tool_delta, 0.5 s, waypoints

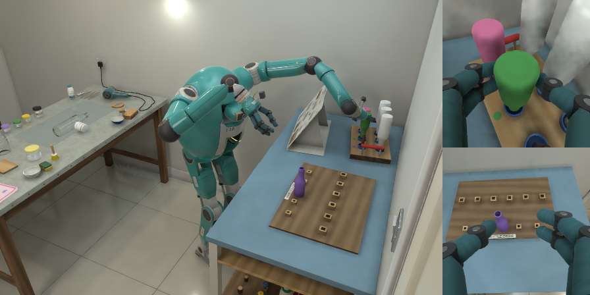R 188 689 1301, 69 65 -33, -43 1 -90, 47, tips 0 -32 146, 12 32 146, -12 32 147. L 734 875 1743, 63 52 58, 67 1 -74, 38, tips 0 28 145, 12 -27 146, -12 -27 146. Base. Camera 1037, -1 51 86, 100 1 0

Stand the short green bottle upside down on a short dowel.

R500500500500500500499t500500500i500500500m500499500 L490499506500500500486t500478492i500519495m500518495 B500500500
